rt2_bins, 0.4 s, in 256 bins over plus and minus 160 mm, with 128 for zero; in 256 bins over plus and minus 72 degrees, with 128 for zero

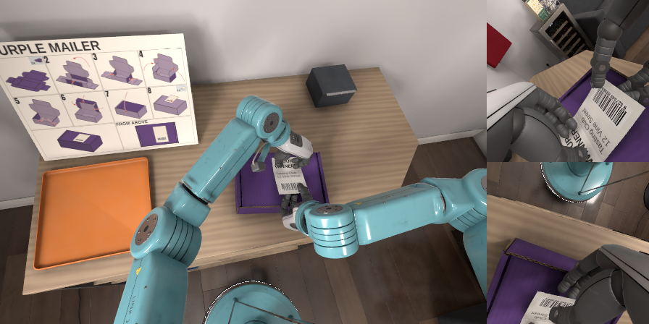R 434 -55 107, 85 -20 -49, -40 38 -84, 20, tips 15 29 125, 21 65 126, 4 64 125. L 520 -52 90, 1 0 -100, 3 100 0, 25, tips 15 -27 125, 21 -67 125, 4 -66 125. Base. Camera 261 140 694, 40 -11 -91, -8 -99 8

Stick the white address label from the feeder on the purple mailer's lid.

0 128 128 127 128 128 128 207 128 128 128 128 128 128 128 128 128 128 128 128 128 128 128 186 128 128 128 128 128 128 128 127 128 128 128 128
